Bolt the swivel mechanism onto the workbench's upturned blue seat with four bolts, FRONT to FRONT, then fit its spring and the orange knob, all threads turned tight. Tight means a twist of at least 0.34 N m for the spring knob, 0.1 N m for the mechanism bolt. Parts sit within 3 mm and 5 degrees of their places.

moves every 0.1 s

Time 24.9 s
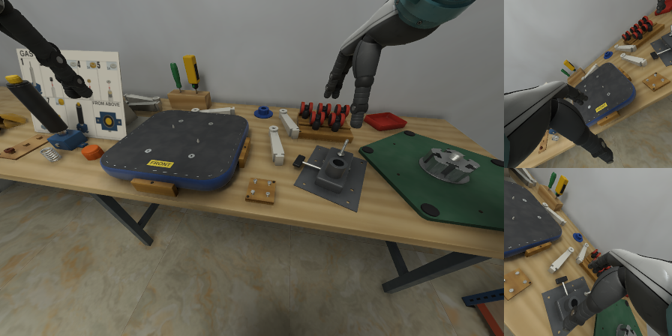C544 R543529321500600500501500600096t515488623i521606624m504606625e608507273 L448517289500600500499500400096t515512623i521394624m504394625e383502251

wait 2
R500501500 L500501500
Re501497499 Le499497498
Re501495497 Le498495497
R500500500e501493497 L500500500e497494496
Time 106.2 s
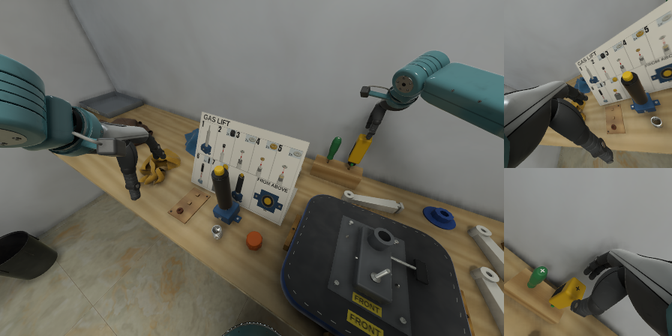C544 R604574373500600500551500586056t515512625i523583626m506582625e613532282 L448563312500600500499500400096t515512623i521394624m504394625e379519261

Rt500502500i500499500m500499500
R500500500500501500500t500499500
Rm500502500
Rm500501500
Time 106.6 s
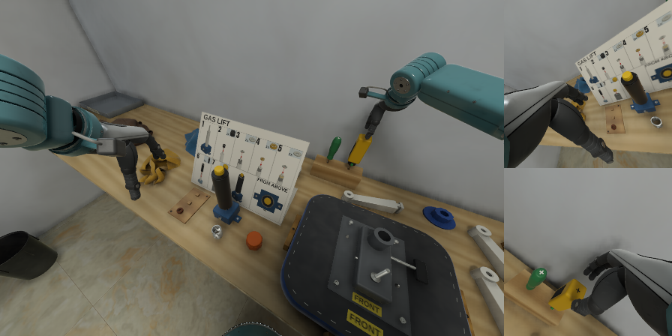C544 R604574374500600500552500585055t515512625i523582626m506582625e612533283 L448563312500600500499500400096t515512623i521394624m504394625e379519261

R500501500
hold
hold
hold
R500504500500498499500
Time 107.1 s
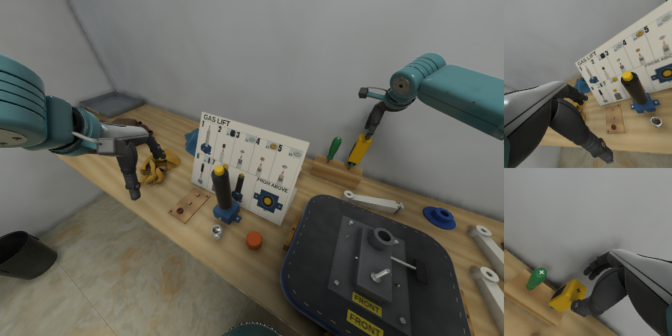C544 R604575374500600500552500585055t515512625i523582626m506582625e612533283 L448563312500600500499500400096t515512623i521394624m504394625e379519261

R500510500500496499500
R500517500
R501521500
R501524500500499500500
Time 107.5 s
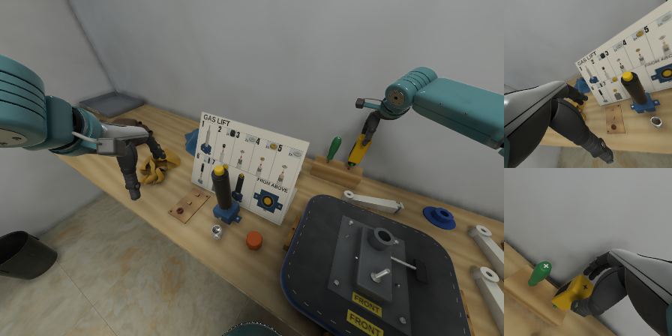C544 R604582374501600500549500587055t515512625i523582626m506582625e613536282 L448563312500600500499500400096t515512623i521394624m504394625e379519261

R500526500
R500526499
R500523500t500503500i500497500m500497500
R500514500t500505500i500495500m500495500
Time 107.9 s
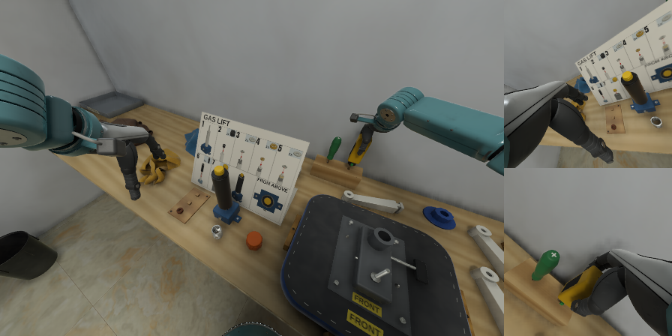C544 R604592374501600500548500588053t515513625i523580626m506580625e614540282 L448563312500600500499500400096t515512623i521394624m504394625e379519261

R500506500m500495500
R500501500t500505500i500495500m500495500
R500500501t500504500i500495500m500495500
R500500502t500504500i500494500m500495500
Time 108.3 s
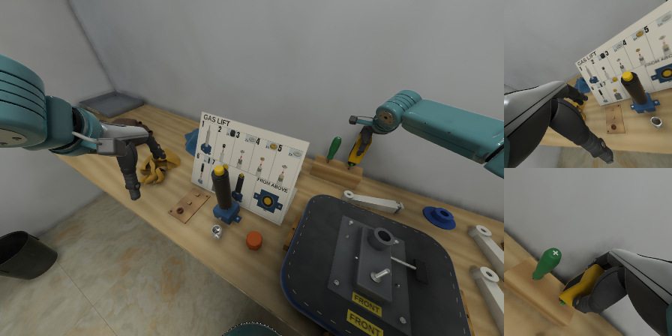C544 R604593374501600500548500588042t515518625i523575626m506575625e614541282 L448563312500600500499500400096t515512623i521394624m504394625e379519261

Rt500499500i500494500m500495500
R501500501i500497500m500495500
Rt501509499i500496499m500497499
Rt502527494i499490498m500492497
